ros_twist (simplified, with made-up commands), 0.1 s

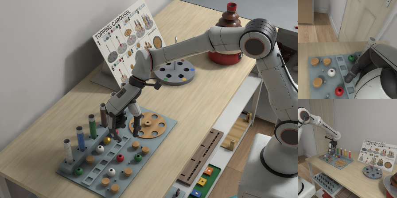R 623 161 125, -24 19 -95, 70 71 -3, 26, tips 22 34 177, 21 99 178, 9 62 105, -14 57 94, -30 55 85. Base. Camera 114 1178 1290, 29 -70 -66, -92 -39 0

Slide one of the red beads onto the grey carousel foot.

twist: {linear: {x: 0.036, y: 0.052, z: -0.065}, angular: {x: 0.15, y: 0.05, z: 0.29}}
gripper: {position: 0.026}
thumb: {thumb_x: 0.000, thumb_y: 0.000, thumb_z: 0.000}
index: {index_x: 0.000, index_y: 0.000, index_z: 0.000}
middle: {middle_x: 0.000, middle_y: 0.000, middle_z: 0.000}
ring: {ring_x: 0.000, ring_y: 0.000, ring_z: 0.000}
little: {little_x: 0.000, little_y: 0.000, little_z: 0.000}
cmd_vel: {linear: {x: 0.000, y: 0.000}, angular: {z: 0.00}}
